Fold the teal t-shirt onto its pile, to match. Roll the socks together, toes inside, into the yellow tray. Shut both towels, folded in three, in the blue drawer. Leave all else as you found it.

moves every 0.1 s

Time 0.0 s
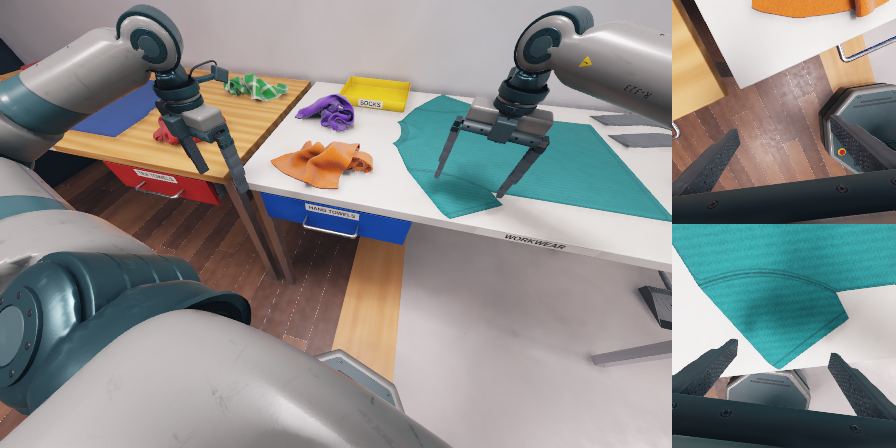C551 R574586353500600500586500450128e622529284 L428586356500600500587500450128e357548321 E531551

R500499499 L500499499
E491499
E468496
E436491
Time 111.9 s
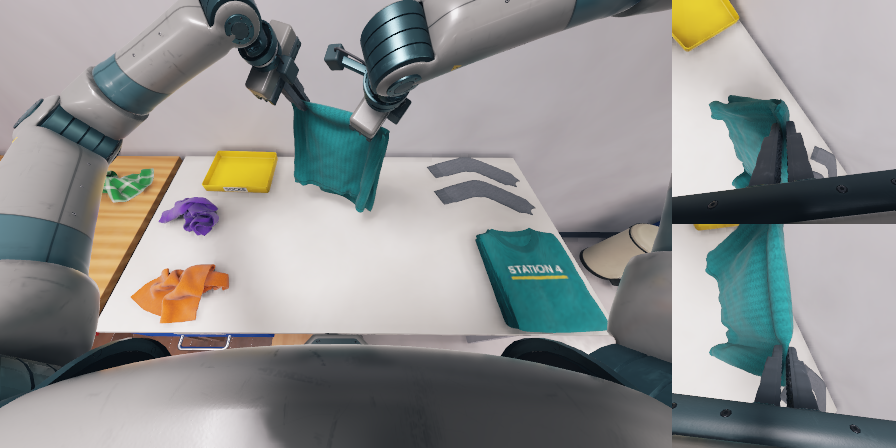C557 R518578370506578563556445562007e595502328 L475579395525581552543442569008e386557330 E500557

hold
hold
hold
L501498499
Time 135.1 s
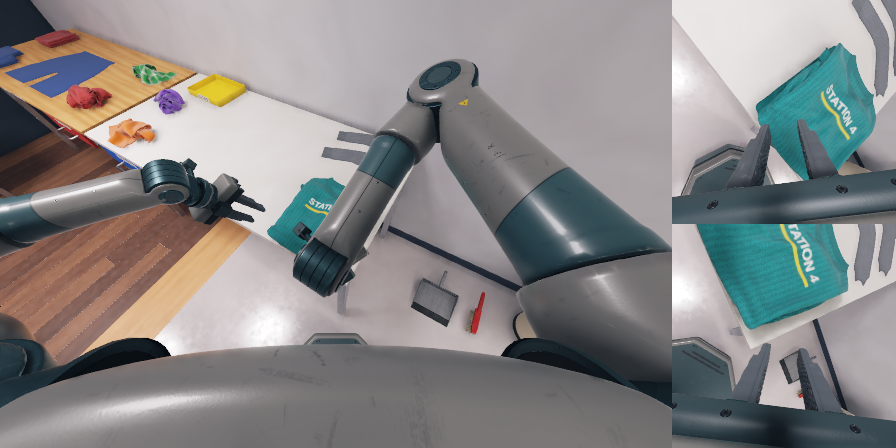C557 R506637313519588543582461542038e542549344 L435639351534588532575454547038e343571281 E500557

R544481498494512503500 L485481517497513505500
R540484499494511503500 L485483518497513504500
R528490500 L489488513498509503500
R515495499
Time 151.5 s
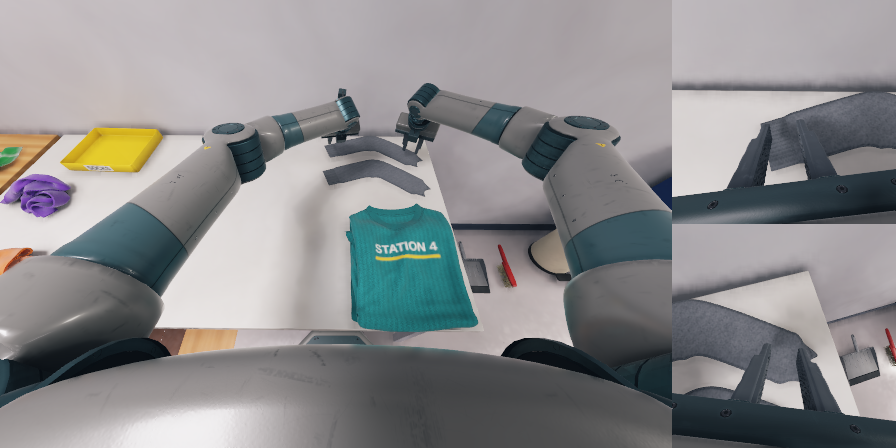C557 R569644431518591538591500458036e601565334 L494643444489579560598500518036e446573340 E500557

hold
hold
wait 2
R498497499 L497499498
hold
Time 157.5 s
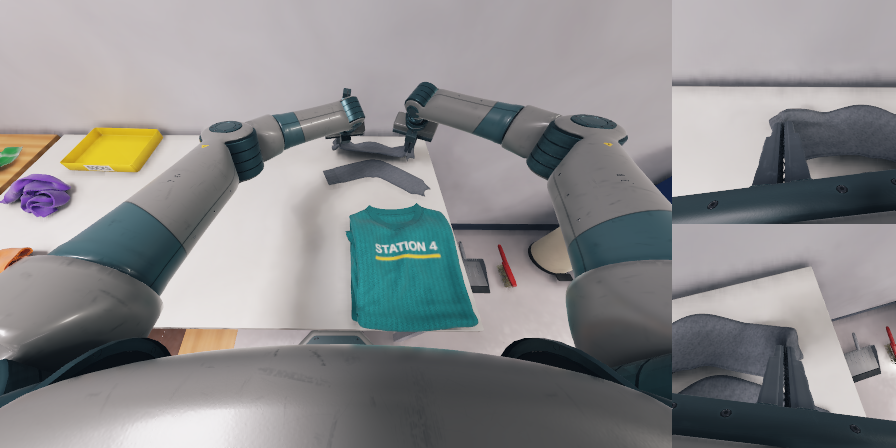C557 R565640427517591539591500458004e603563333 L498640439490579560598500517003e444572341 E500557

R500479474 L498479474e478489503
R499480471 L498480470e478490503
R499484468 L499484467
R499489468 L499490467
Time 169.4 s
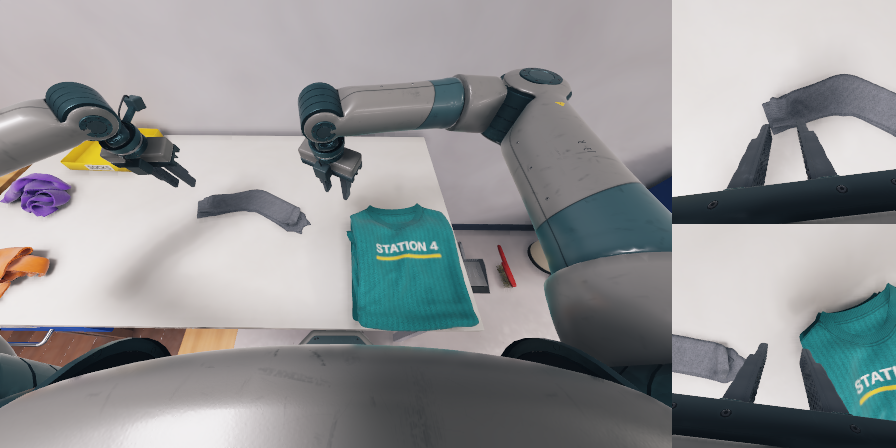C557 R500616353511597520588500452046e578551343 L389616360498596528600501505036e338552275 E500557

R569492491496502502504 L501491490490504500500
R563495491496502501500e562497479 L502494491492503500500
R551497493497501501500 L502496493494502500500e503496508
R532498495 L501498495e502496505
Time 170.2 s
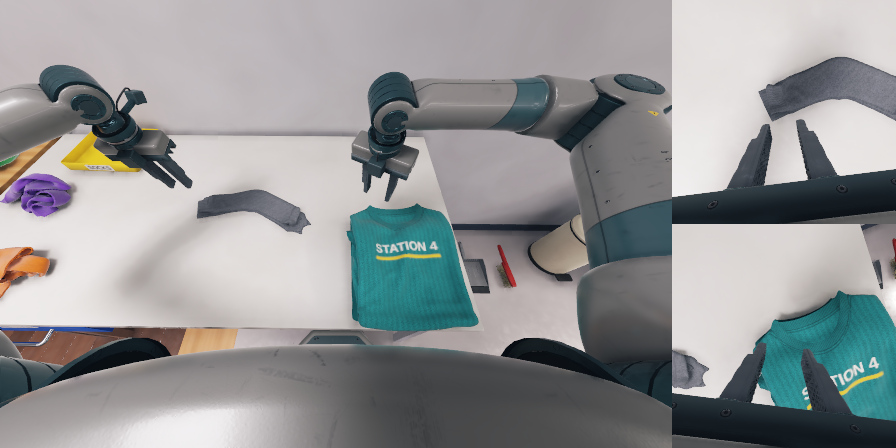C557 R525614350509598515587500451050e604549335 L389614357500599517600500500036e338550277 E500557

hold
hold
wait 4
L502498500
L503498500
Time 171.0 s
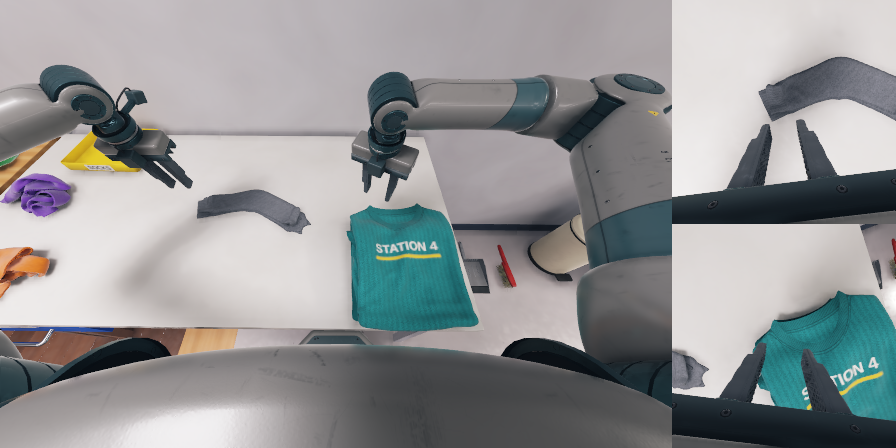C557 R525614350509598515587500451050e603549335 L389614357499599517600501500036e338550277 E500557

hold
L502499499
hold
hold
B500503500
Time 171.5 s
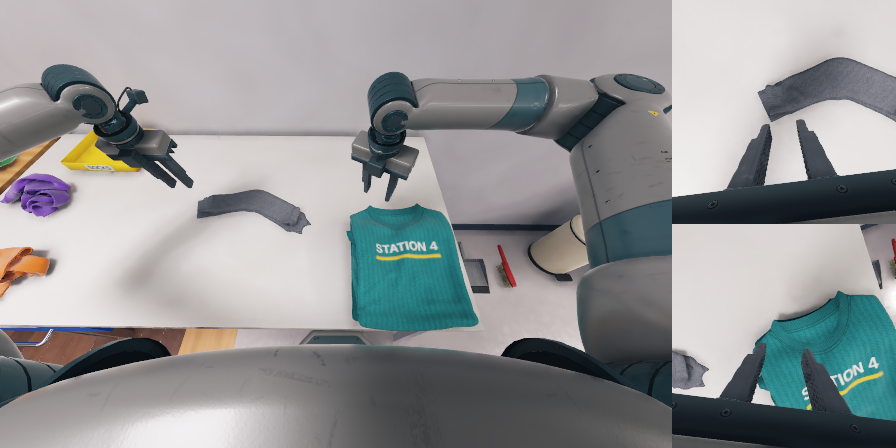C557 R525614350509598515587500451050e603549335 L390614357499599517600501500036e339550278 E500557

B499511500
B498523499
B498535499
B497545499
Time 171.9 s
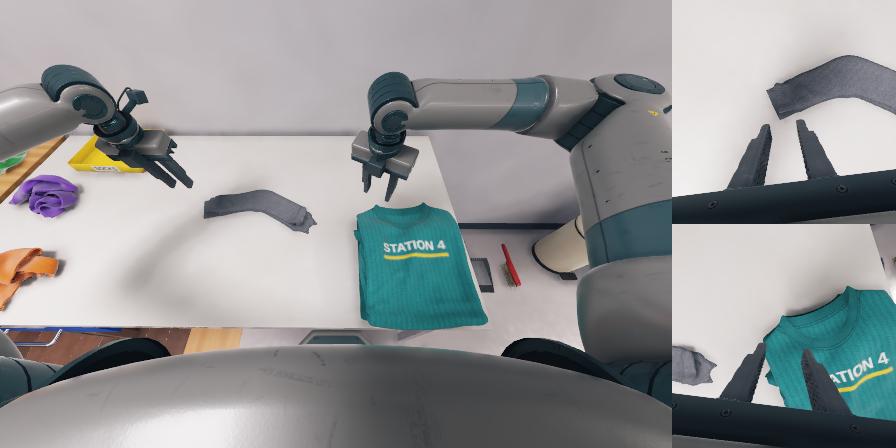C557 R524614350508599515587500451050e602549335 L389613357499599517600501500036e337550278 E500557

B497553499
B496558498
B496561498
B496562499
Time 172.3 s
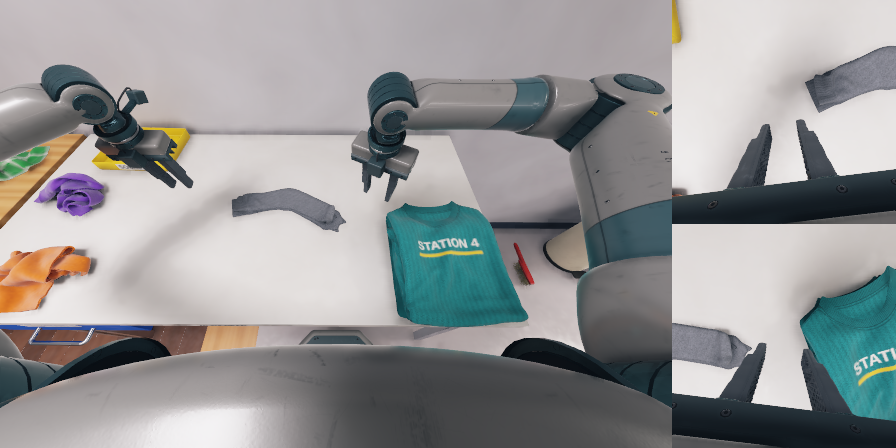C557 R525614350509598515587500451050e603549335 L390614357499599517600501500036e339550278 E500557

B496561499
B496556498
B497550498
B498542499
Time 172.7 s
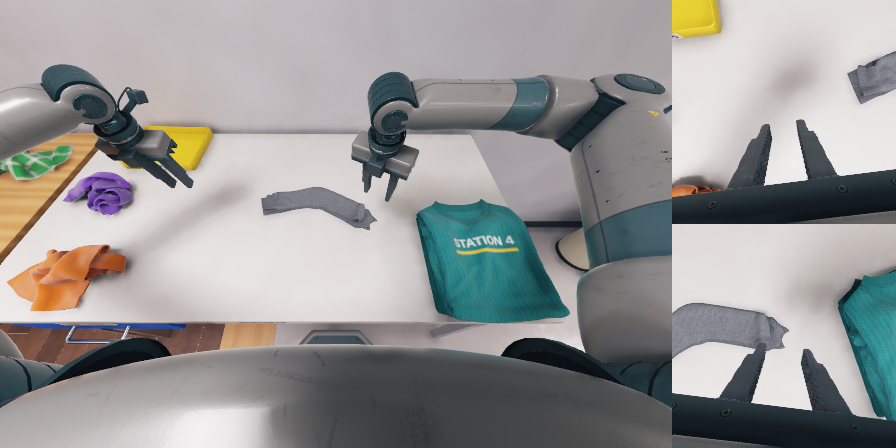C557 R525614350509598515587500451050e605549335 L390614357500599517600500500036e340550278 E500557

B498532500
B498520500
B499509500
hold
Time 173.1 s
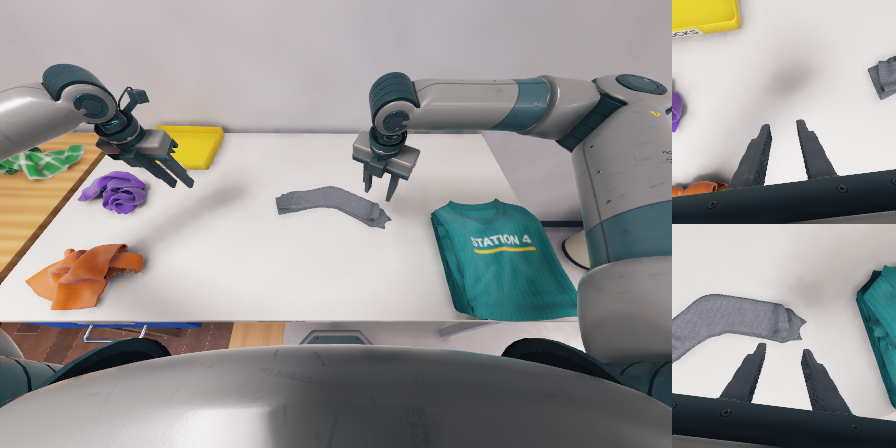C557 R526614350509598515587500451050e605549335 L391614357500599517600500500036e340550278 E500557

hold
hold
hold
hold
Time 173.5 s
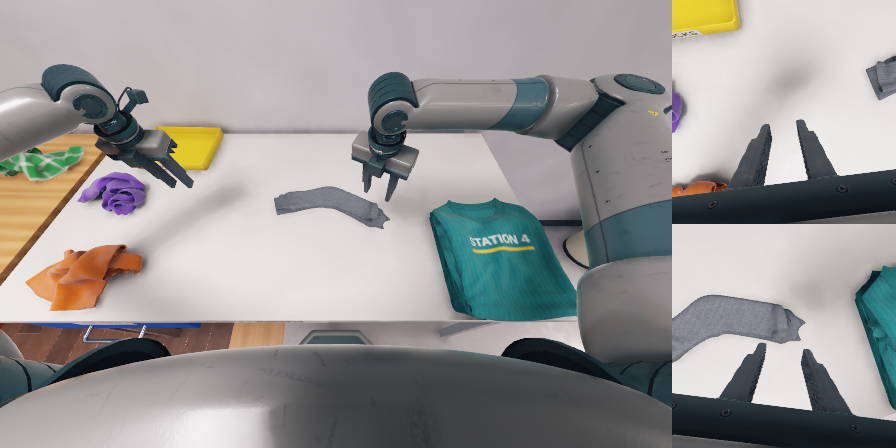C557 R524614350509598515587500451050e603549335 L390614357499599517600501500036e338550278 E500557

hold
hold
hold
R503505502499500501500
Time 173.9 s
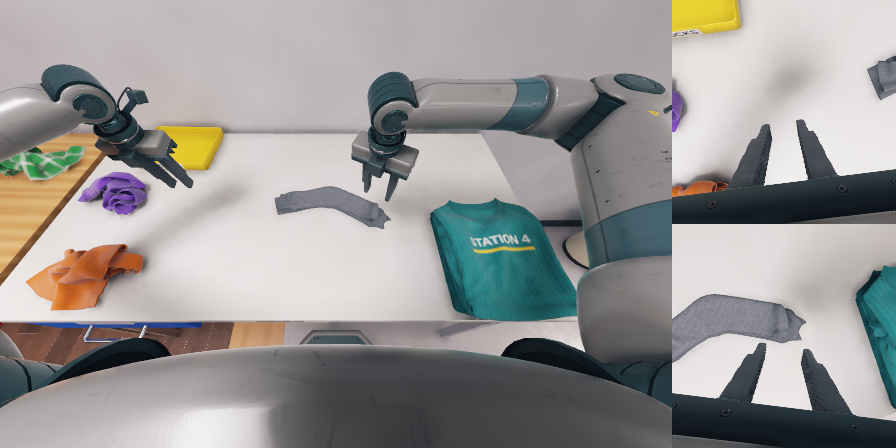C557 R525614350509598515587500451050e603549335 L390614357499599517600501500036e339550278 E500557

R505512505498500502504
R508521510497500503500 L500499499
R511529513496500504500
R512534513496500504500
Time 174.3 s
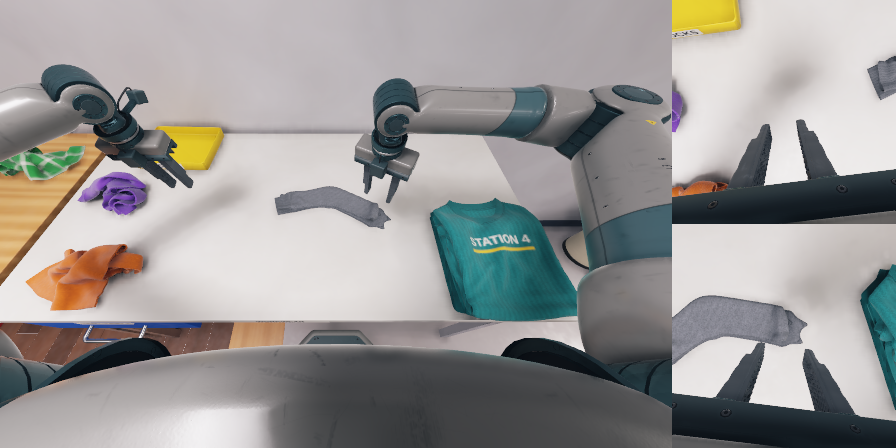C557 R526620353506599512587501451054e607553333 L390614357499599517600501500036e339550278 E500557

R512536512495500505500
R509537510495500505500
R508538509495501505508
R505538506496501505500
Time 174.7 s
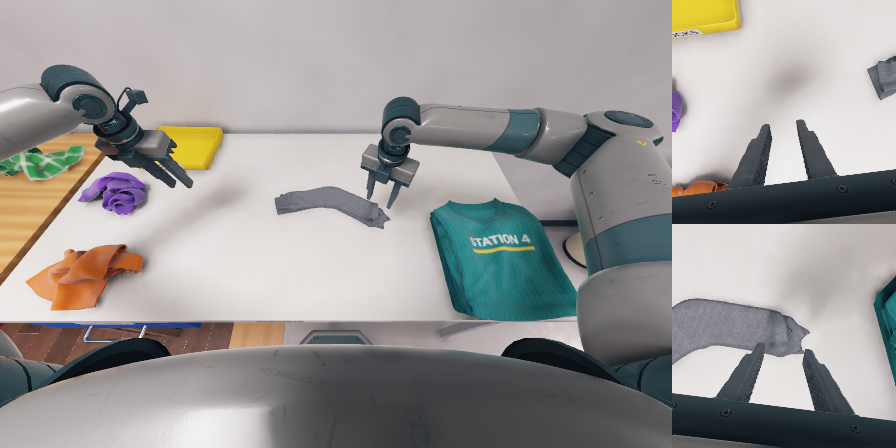C557 R529632357501600506587502450060e610561330 L390614357499599517600501500036e339550278 E500557

R504538503496500505500e504522493
R502539500e502521494
R501538500499500502500
R501534499
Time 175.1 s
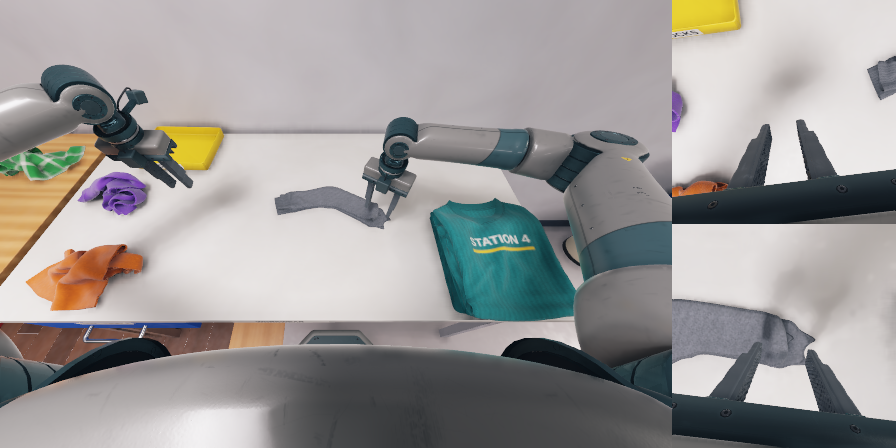C557 R530645358497600502587504450062e612569328 L390614357499599517600501500036e338550278 E500557

R501526499
R501516499
hold
hold
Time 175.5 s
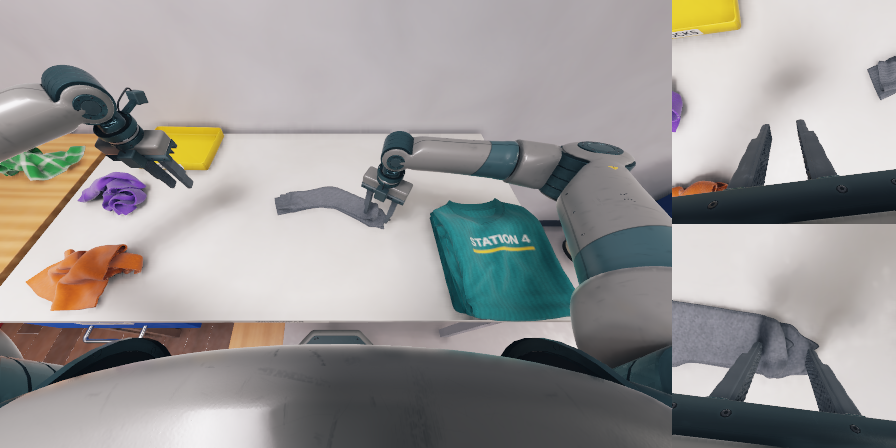C557 R530652358497600502586504450062e611573327 L390614357499599517600501500036e339550278 E500557

hold
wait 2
R501501499
R501502499
R501503499
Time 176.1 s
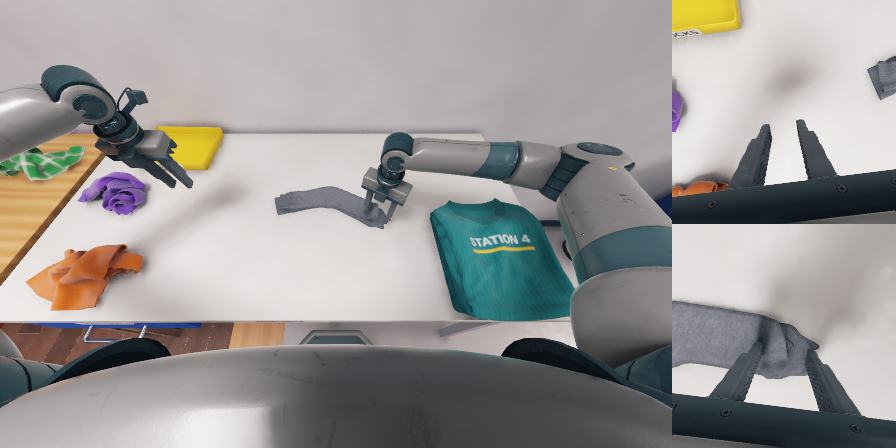C557 R530652358497600502586504450062e611573327 L390614357499599517600501500036e339550278 E500557

R500503499
R500503499
R500503499
hold
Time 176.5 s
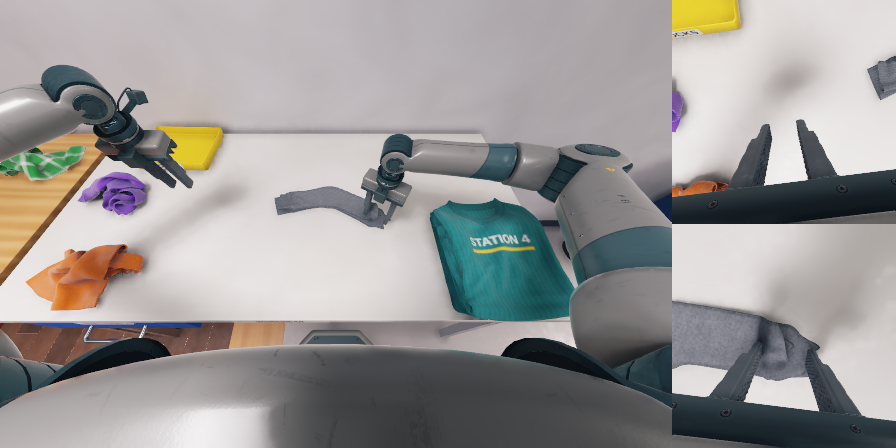C557 R530653358497600502586504450062e611574327 L390614357499599517600501500036e339550278 E500557

R501502499
hold
R500502499500500500494
R499502500
R498502500500500500495
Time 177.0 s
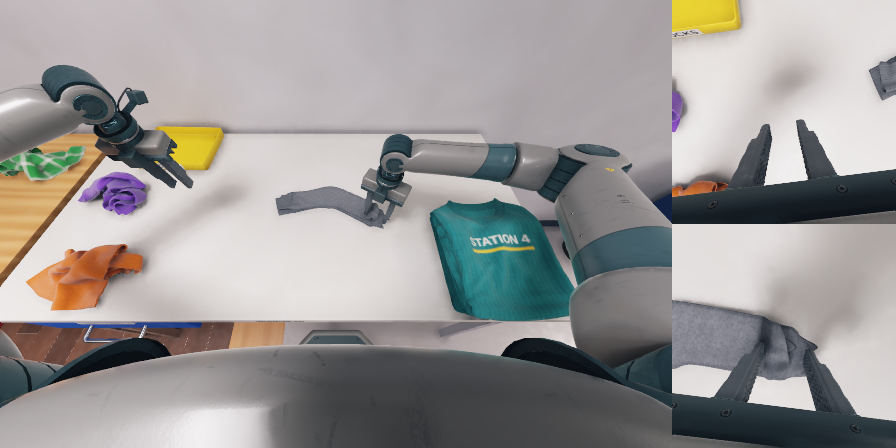C557 R530654358497600502586504450056e611574327 L390614357499599517600501500036e339550278 E500557

R498502501
R498502501499500500494
R497502501
R497502501500500500495
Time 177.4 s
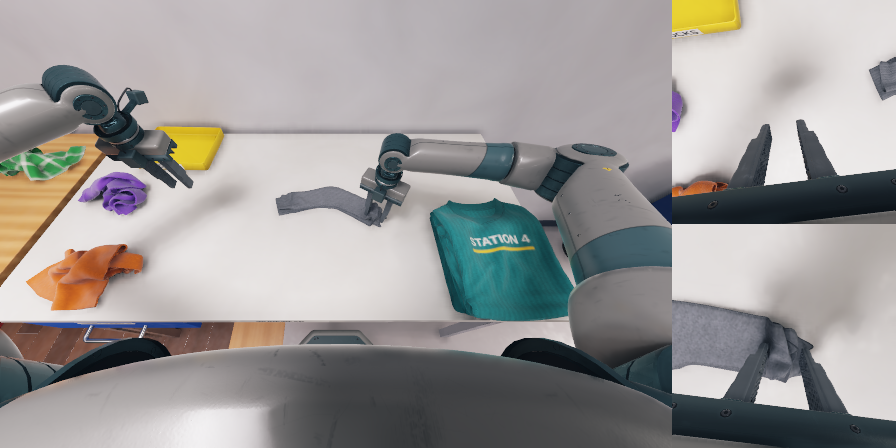C557 R529654359497600502586504450045e610574328 L390614357499599517600501500036e339550278 E500557

R497502501
R497502501500500500492
R497502501
R498502501499500500496
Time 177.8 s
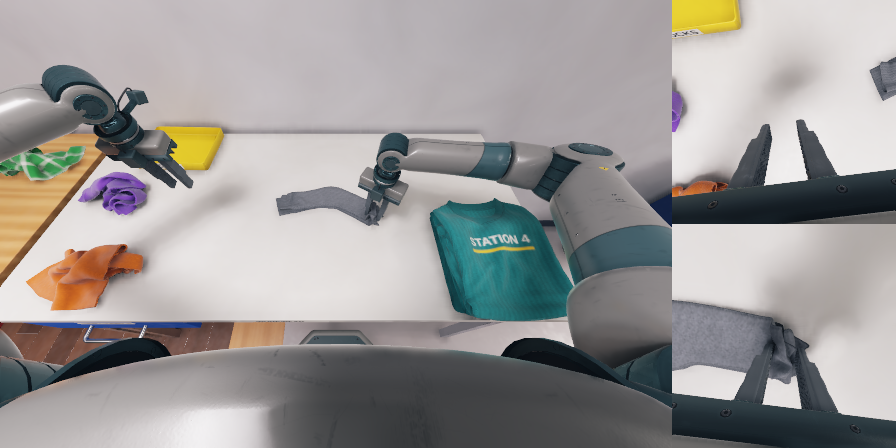C557 R528653359497600502586504450032e609574328 L390614357499599517600501500036e339550278 E500557

R497502501
R498502501500500500493
R497502501
R498502501500500499496
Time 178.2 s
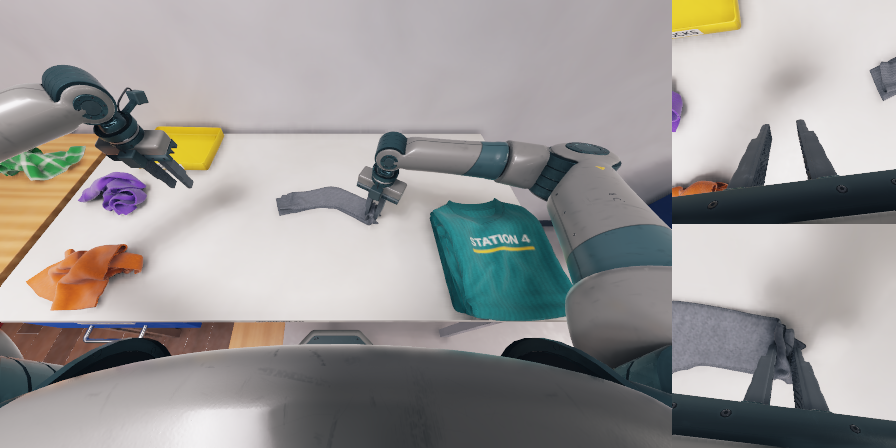C557 R527653360496600502586504450021e608574329 L390614357499599517600501500036e339550278 E500557

R497502501
R497502501500500500494
R497502501500500500500
R497502501500500500494
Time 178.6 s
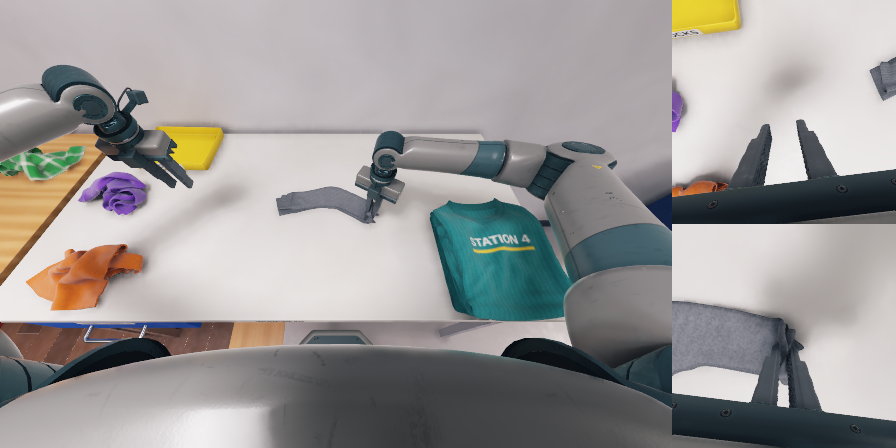C557 R526653361497600502586504450011e607574329 L390614357499599517600501500036e339550278 E500557

R497502501500500500494
R498502501
hold
hold
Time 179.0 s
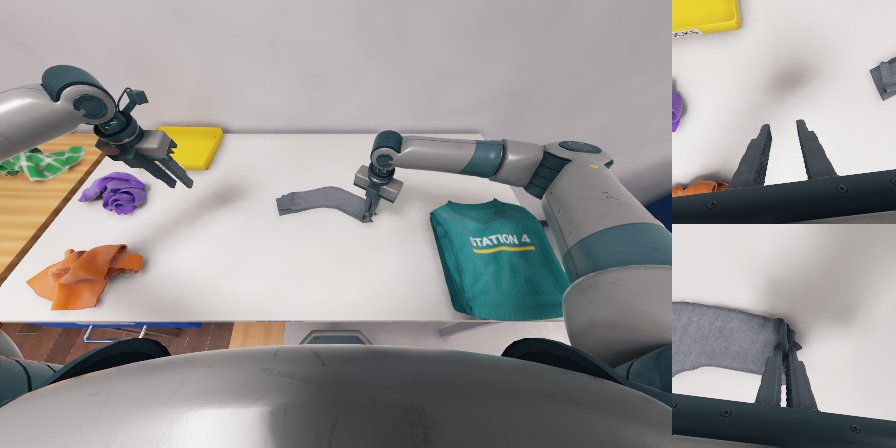C557 R525653361497600502586504450007e606574330 L390614357499599517600501500036e339550278 E500557

hold
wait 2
R500497500499500498500
R498494500497500495500
R497488501495500492500
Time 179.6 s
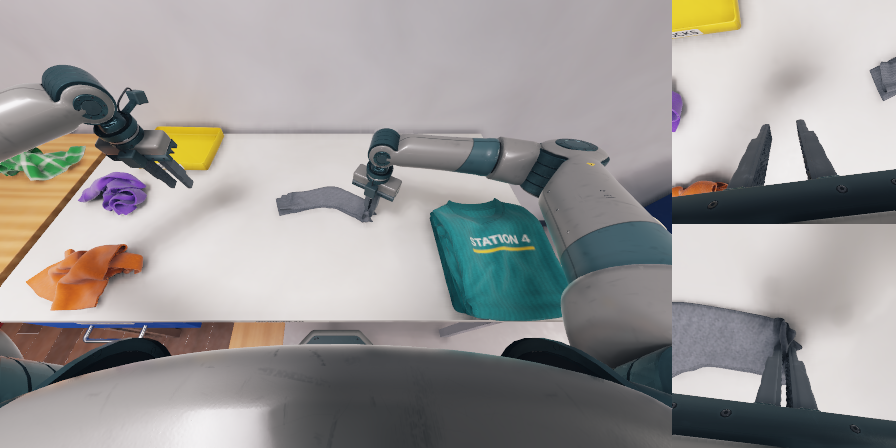C557 R524652361500600500586500450006e604574331 L390614357499599517600501500036e338550278 E500557

R495484501493499489500
R494483502492499487500
R493484502492499486500
R492488503492500486500
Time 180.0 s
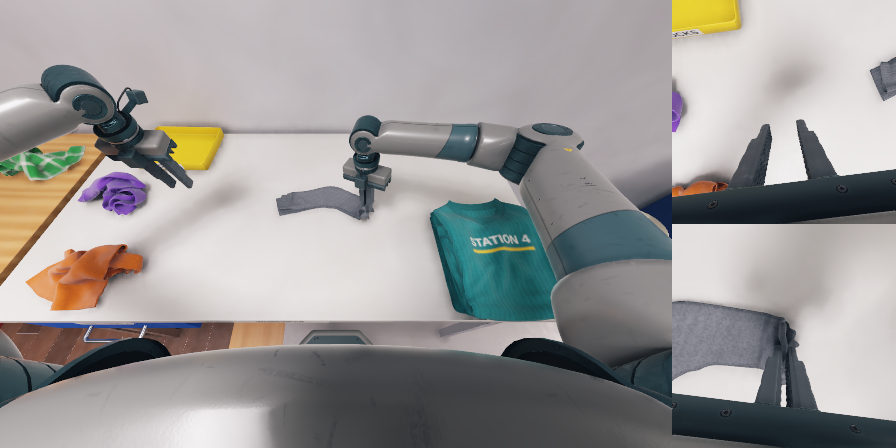C557 R522648362514599492586484451006e593570336 L390614357499599517600501500036e339550278 E500557

R492490504492500485500
R491492506492500485500
R489493506491500485500
R489494506491500485500e442489512
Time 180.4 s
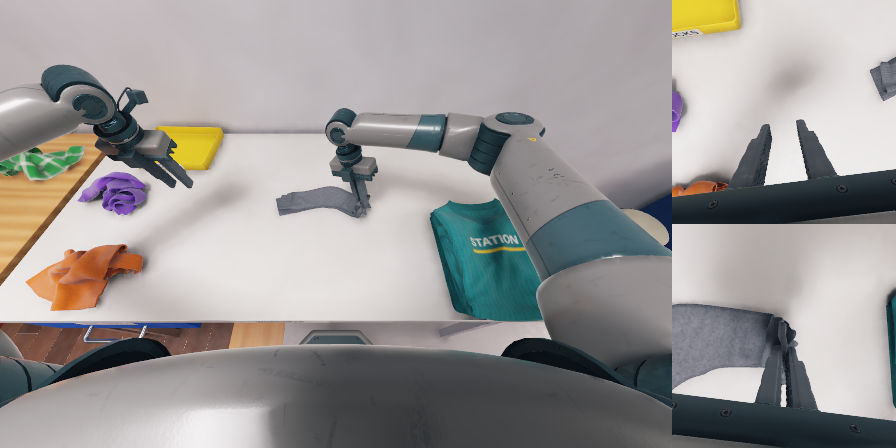C557 R519645364530594482581465453006e577568341 L390614357499599517600501500036e339550278 E500557

R488495506492500485500e440485510
R489498506492500486500e438484508
R489501506493500486500e436489504
R489506506493500487500e434495500
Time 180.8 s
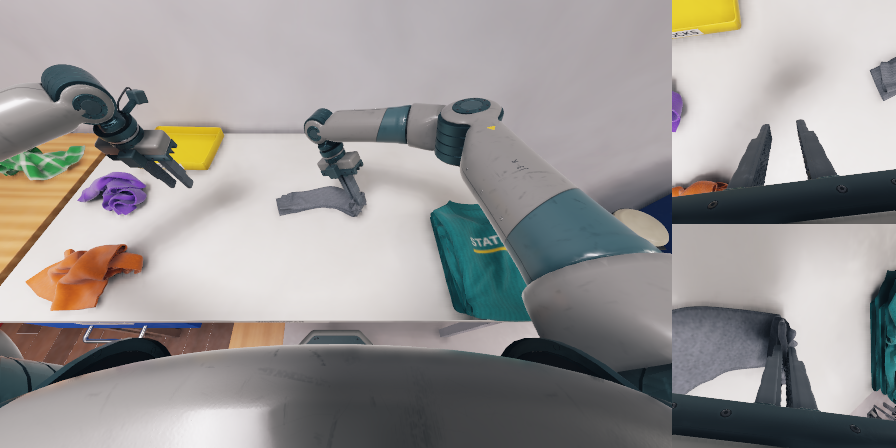C557 R515645366543587474575450457006e558563344 L390614357499599517600501500036e339550278 E500557

R489509506493499487500e432503495
R491509505494499489500e440509492
R493508504496500492500
R496504502498500495500
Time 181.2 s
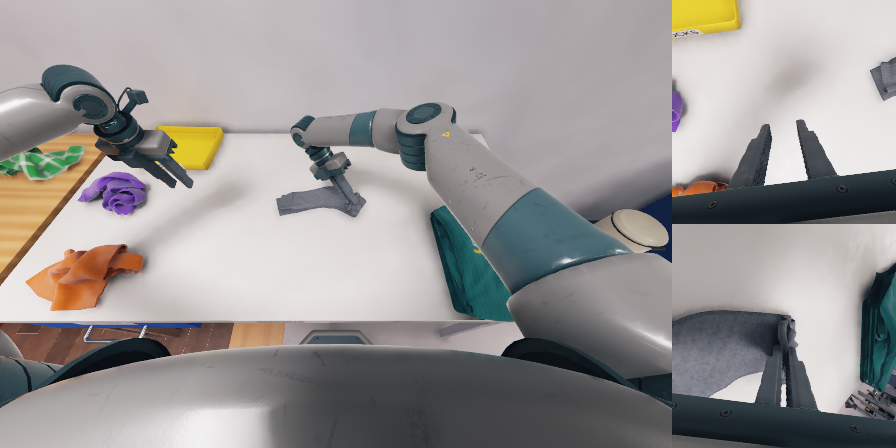C557 R512649368554577468567437461006e540564342 L390614357499599517600501500036e339550278 E500557

hold
hold
hold
hold
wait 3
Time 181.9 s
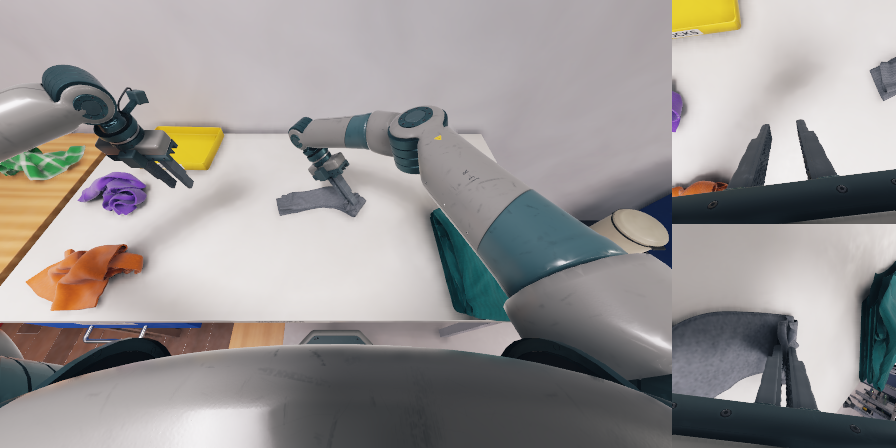C557 R511649369555577468566436462006e537565341 L390614357499599517600501500036e339550278 E500557

hold
R502500498500500500514
R502501498
R501502499
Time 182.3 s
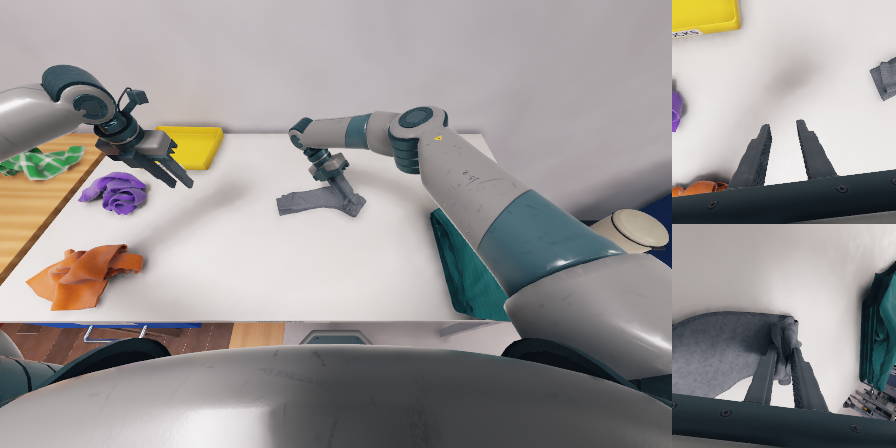C557 R511649369555577468566436462020e537566341 L390614357499599517600501500036e339550278 E500557

R501502499
hold
hold
hold
R496493502
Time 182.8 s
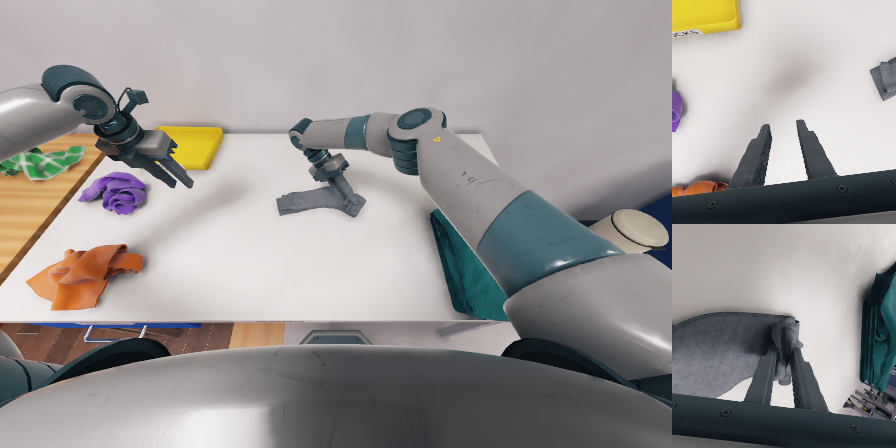C557 R511650369556577468566436462020e536566341 L390614357499599517600501500036e339550278 E500557

R490486505501500501500
R486478508502500503500
R486474508504500506509
R491473506506500511500
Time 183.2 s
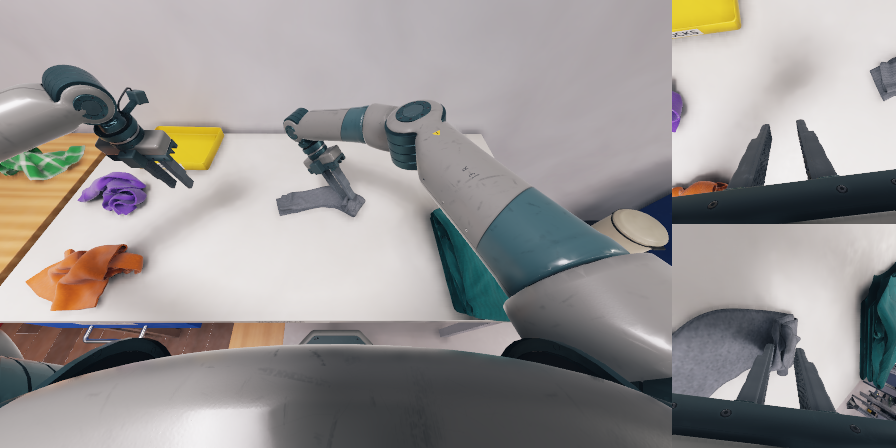C557 R507643371552580470569439460029e535563341 L390614357499599517600500500036e339550278 E500557

R496475502509500515506
R502477499510500518500e559468510
R504480497511500519505e562472507
R505484496511500520500
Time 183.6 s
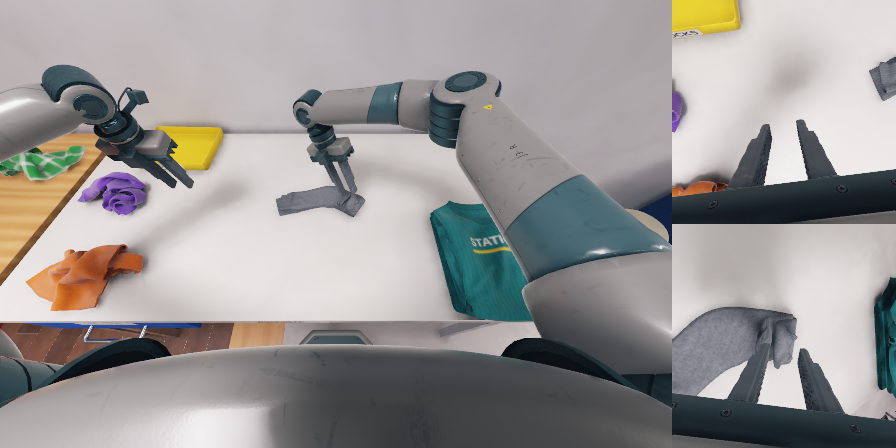C557 R507637372536591480579459455040e552553345 L390614357499599517600501500036e339550278 E500557

R506489494511500520504
R508495494511501520500
R510499493511501520500
R513503492511501520500
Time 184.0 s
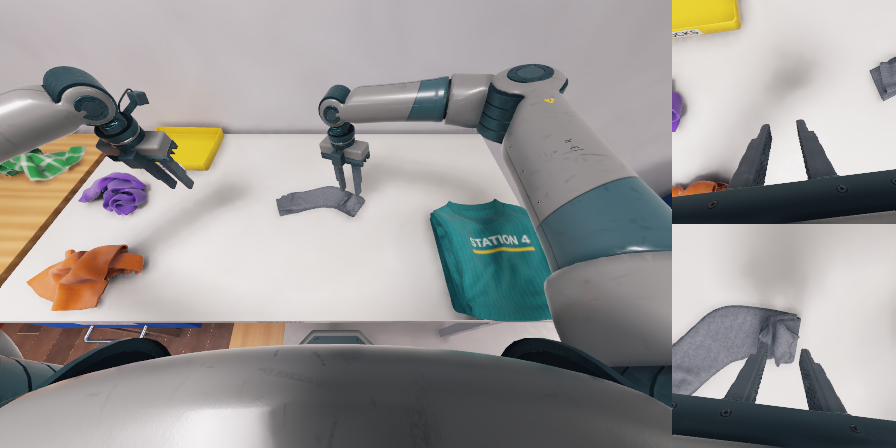C557 R509636370515599492585484451044e573550344 L390615357499599517600500500036e339550278 E500557

R515506490511500519506
R514507490509500517500
R511507491507500513500
R507505494504500508500
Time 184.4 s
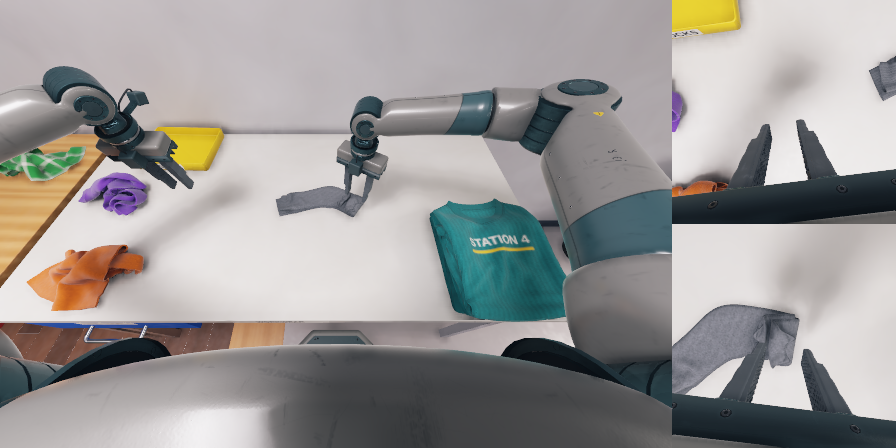C557 R513638368496600503586504450050e593553339 L390615357499599517600501500036e338550278 E500557

hold
hold
R501500499500500501500
hold
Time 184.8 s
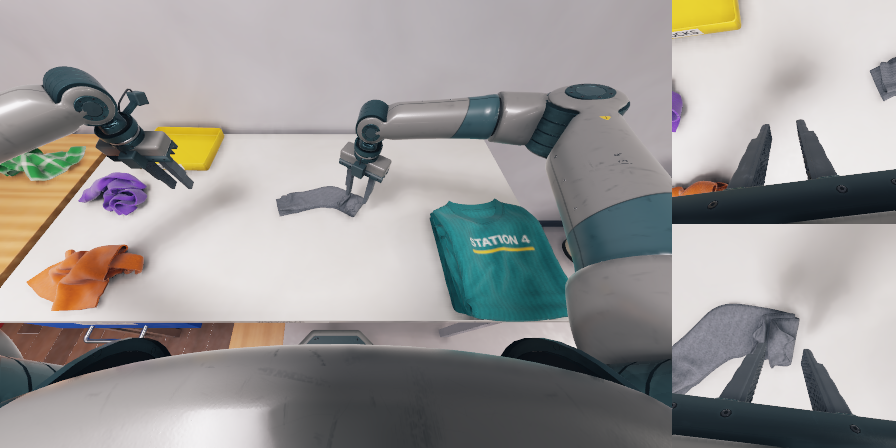C557 R513639367494600503586507450050e596554338 L390615357499599517600501500036e339550278 E500557

hold
R501503501503499500500
R500509503506498499494e498500501
R500519504509497499500e496508501
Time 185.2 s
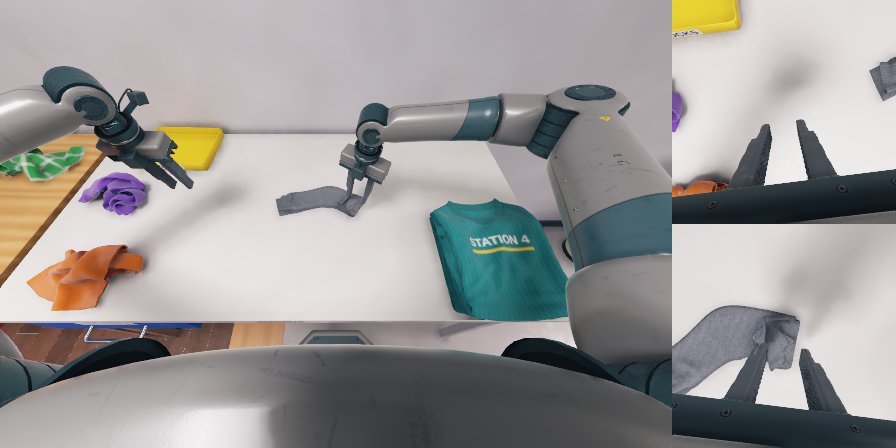C557 R513640368494600507587508451044e596554338 L390614357499599517600501500036e339550278 E500557

R500526504509497499500e495512501
R500529502506498499500
R501526501
R501517500
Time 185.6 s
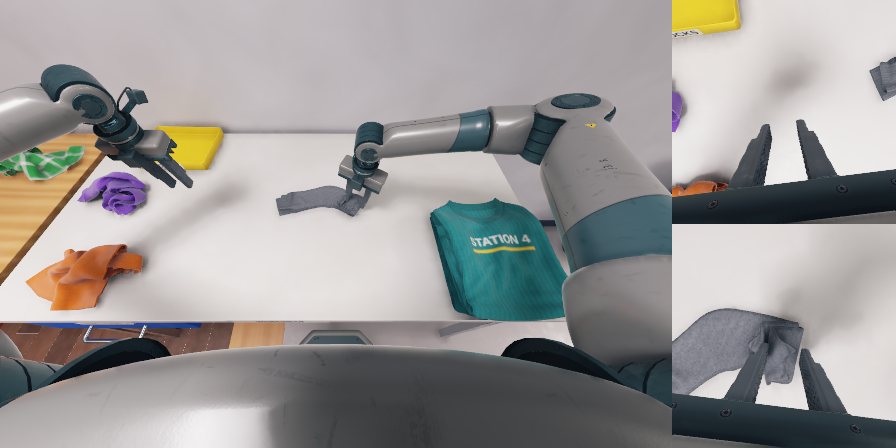C557 R513649369495599513588510454044e595558338 L390614357499599517600501500036e339550278 E500557

hold
hold
hold
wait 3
R501501499
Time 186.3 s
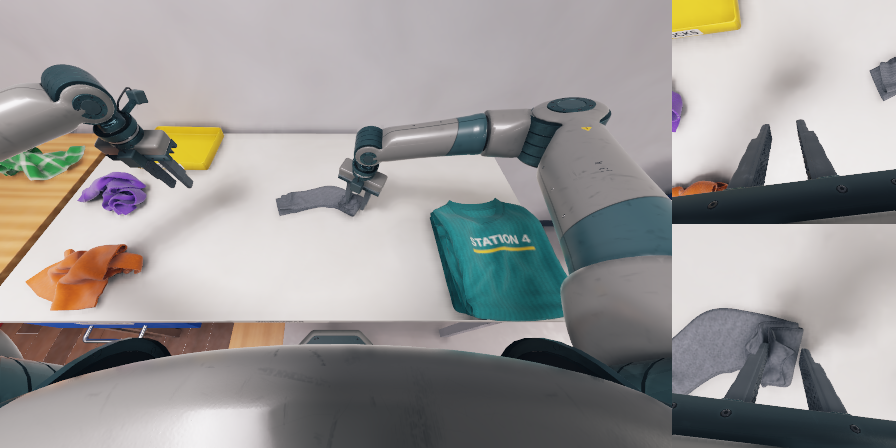C557 R513650369495599514588510454044e595559338 L390614357499599517600501500036e339550278 E500557

R501502499
R501503499
R501503499
R500504499
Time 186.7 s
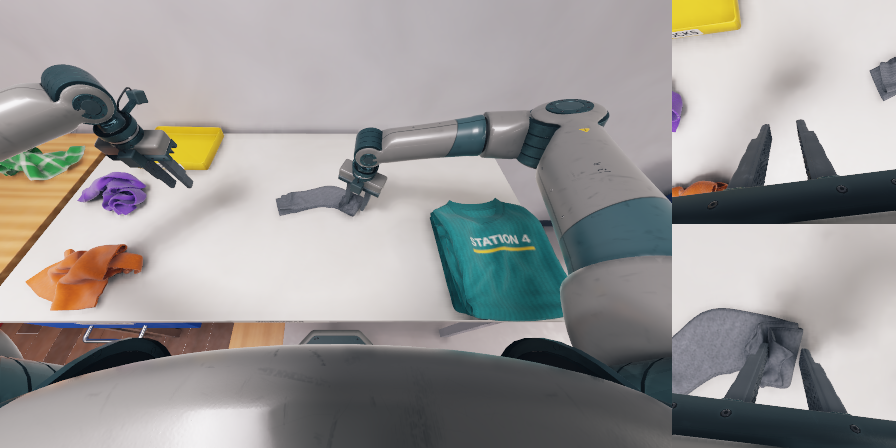C557 R513651369495599514588510454044e595560338 L390614357499599517600501500036e339550278 E500557

R500504499
R501504499
R501503499501500500494
R500503500
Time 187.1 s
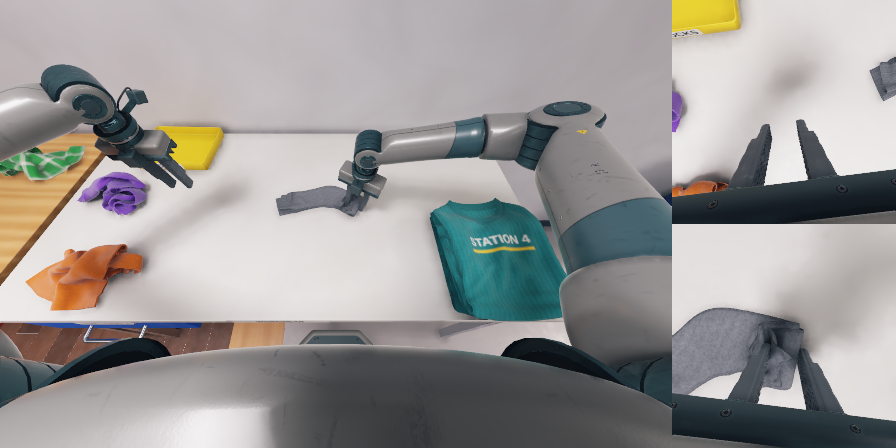C557 R513652369495599514588511454039e595561338 L390614357499599517600501500036e339550278 E500557

R499502500500500500490
R499502501
R499502501500500500497
R498502501
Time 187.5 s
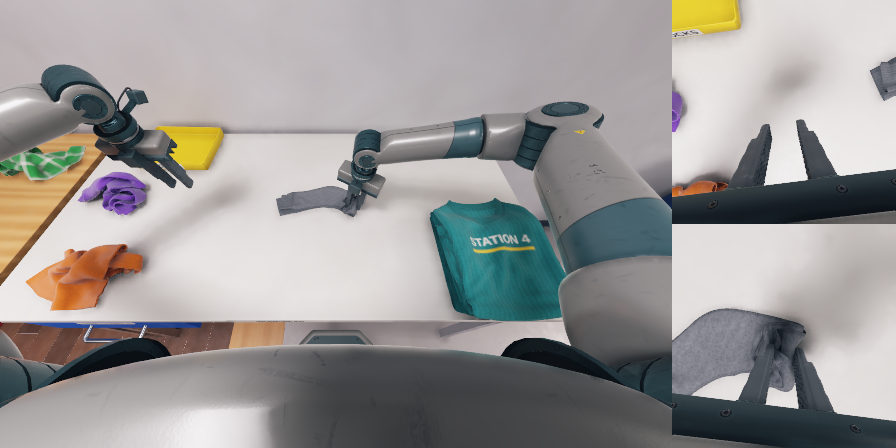C557 R512653370495599514588511454027e594561338 L390614357499599517600501500036e339550278 E500557

R498502501500500499494
R498502501
R498502501500500499495
R498502501
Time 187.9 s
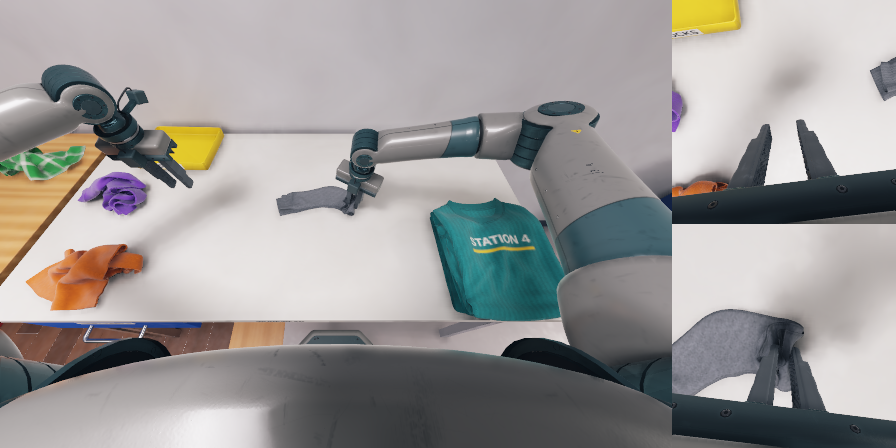C557 R511652371495599514588511454017e593561339 L390614357499599517600501500036e339550278 E500557

R498503500500500500494
R498502500
R498502500500500500494
R497502501500500500494
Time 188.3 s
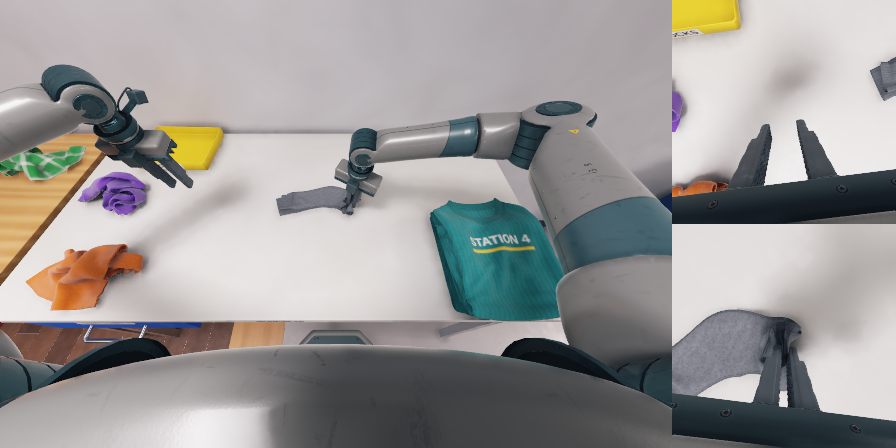C557 R510652371495599514588511454009e592561339 L390614357499599517600501500036e339550278 E500557

hold
hold
hold
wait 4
R500497500499500498500
